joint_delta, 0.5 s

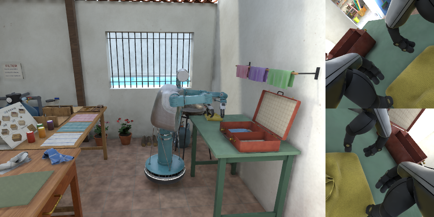R joints 110 -9 -96 92 75 -115 149, 469 39 58, 0 1 -100, 62 -79 -1, 40, tips 15 19 125, 21 75 125, 4 74 125. L joints 96 24 -76 73 105 -70 -47, 592 47 59, 0 0 -100, 3 100 0, 39, tips 15 -20 124, 21 -74 125, 4 -74 125. Torso joints 154. Base. Camera 249 -1935 682, -14 95 -27, 99 14 0

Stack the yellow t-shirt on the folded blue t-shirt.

R462504478492474533500501t500500500i500500500m500500500 L473495484500467520496501t500500500i500500500m500500500 B500500500
